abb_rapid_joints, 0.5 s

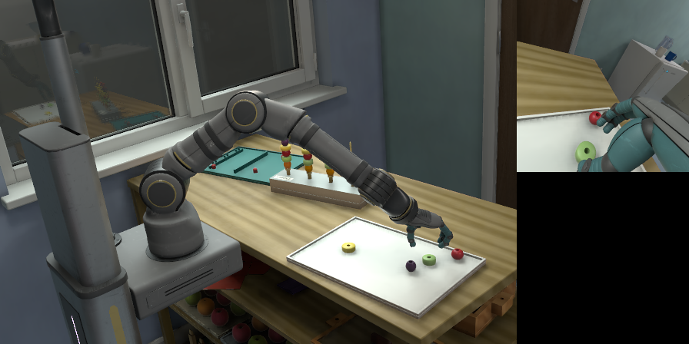R joints 38 48 -19 83 72 31 -54, 477 -399 64, 22 22 -95, 71 -71 0, 47, tips 13 9 105, 20 69 105, 5 69 105. Torso joints 528. Base. Camera -477 -1148 746, 53 76 -37, 79 -61 -12
MoveAbsJ [38.2,47.7,-19.4,82.8,72.5,31.1,-54.1], vmax, fine, tool0;
g_MoveTo 47.5;
Set_thumb [12.6,9.1,104.5];
Set_index [19.7,69.1,105.4];
Set_middle [5.1,69.3,105.1];
Set_torso [528.0];
Set_base [0.0,0.0,0.0];

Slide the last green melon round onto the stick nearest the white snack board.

MoveAbsJ [39.3,49.9,-18.7,81.8,74.1,29.2,-54.6], vmax, fine, tool0;
Set_thumb [12.7,9.4,104.4];
Set_index [19.7,69.3,105.4];
Set_middle [5.0,69.1,105.0];
Set_base [0.0,-0.1,0.0];
